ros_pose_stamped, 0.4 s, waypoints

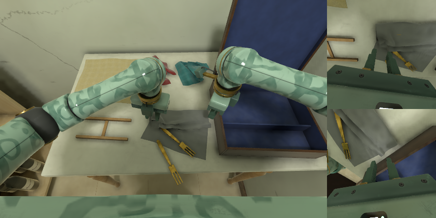R 413 -172 100, -1 0 -100, 89 -45 -1, 27. L 409 40 75, 0 0 -100, -23 -97 0, 27. Base. Head 0 58. Camera 133 0 566, 53 0 -85, 0 -100 0
right_pose: {position: {x: 0.4135, y: -0.1717, z: 0.1000}, orientation: {x: -0.851, y: -0.525, z: 0.004, w: 0.002}}
right_gripper: {position: 0.0273}
left_pose: {position: {x: 0.4089, y: 0.0398, z: 0.0751}, orientation: {x: -0.993, y: 0.117, z: 0.000, w: 0.000}}
left_gripper: {position: 0.0268}
base: {forward: 0.0000, left: 0.0000, turn_left: 0.000}
head: {pan: 0.001, tilt: 1.013}

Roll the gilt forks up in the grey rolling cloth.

right_pose: {position: {x: 0.4109, y: -0.1754, z: 0.0947}, orientation: {x: -0.779, y: -0.628, z: 0.005, w: 0.002}}
left_pose: {position: {x: 0.4055, y: 0.0288, z: 0.0655}, orientation: {x: -0.998, y: 0.055, z: -0.003, w: 0.002}}
